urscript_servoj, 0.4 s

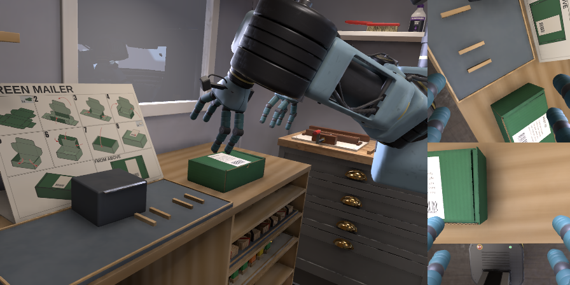R joints 118 56 -104 116 -80 78 -27, 465 -171 1060, 24 13 -96, -4 -99 -15, 100, tips 19 -58 131, 19 58 131, -19 58 131, -19 -58 131. L joints 130 69 -112 133 -94 78 44, 444 223 1080, 47 -2 -88, 82 -34 45, 99, tips 19 58 131, 19 -57 131, -19 -58 131, -19 57 131. Torso joints 692. Base. Camera 6 844 1226, 55 -80 -22, -81 -58 8
servoj([2.0596, 0.9707, -1.8185, 2.0322, -1.3990, 1.3555, -0.4655]) # right
rq_move(27) # right
set_thumb([0.019, -0.058, 0.131]) # right
set_index([0.019, 0.058, 0.131]) # right
set_middle([-0.019, 0.058, 0.131]) # right
set_ring([-0.019, -0.058, 0.131]) # right
servoj([2.2753, 1.2055, -1.9512, 2.3278, -1.6360, 1.3698, 0.7632]) # left
rq_move(30) # left
set_thumb([0.019, 0.058, 0.131]) # left
set_index([0.019, -0.057, 0.131]) # left
set_middle([-0.019, -0.058, 0.131]) # left
set_ring([-0.019, 0.057, 0.131]) # left
set_torso([0.692])
set_base([0.000, 0.000, 0.0000])

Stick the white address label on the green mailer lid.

servoj([2.0892, 1.1331, -1.7967, 2.1015, -1.4062, 1.3816, -0.5407]) # right
rq_move(26) # right
servoj([2.2742, 1.2011, -1.9521, 2.3253, -1.6374, 1.3704, 0.7654]) # left
rq_move(27) # left
set_index([0.019, -0.058, 0.131]) # left
set_ring([-0.019, 0.058, 0.131]) # left
set_base([0.000, 0.000, 0.0001])
